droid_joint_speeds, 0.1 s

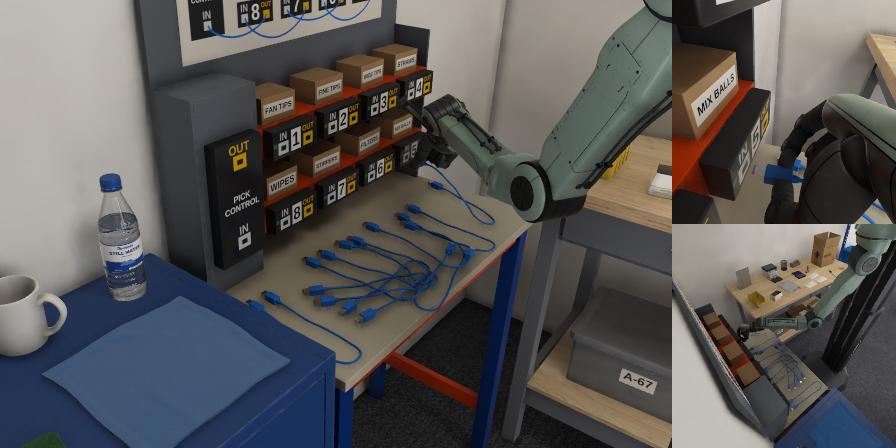R joints 23 22 76 -25 -60 79, 707 -322 89, 49 3 -87, 6 -100 0, 1, tips 23 41 128, 28 70 131, 8 52 79, -14 49 72. Torso joints 735. Base. Camera -176 830 714, 63 -61 -48, -69 -72 2

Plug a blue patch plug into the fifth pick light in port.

[0.00, 0.03, -0.06, 0.00, 0.02, 0.01, 1.00, -0.003, -0.031, 0.010, -0.005, 0.018, 0.010, 0.000, 0.000, 0.000, 0.000, 0.008, -0.018, 0.000, 0.000, 0.000, 0.00]
